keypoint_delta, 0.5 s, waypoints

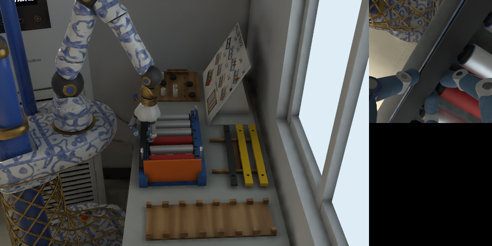R -138 1004 1365, -12 99 2, 99 12 6, 27, tips 0 -23 146, 17 12 145, -17 12 145. Base. Camera 1071, 0 57 82, 100 0 0

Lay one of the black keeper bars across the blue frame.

R500500500495499500505500500t500497500i503502500m497502500 B500500500
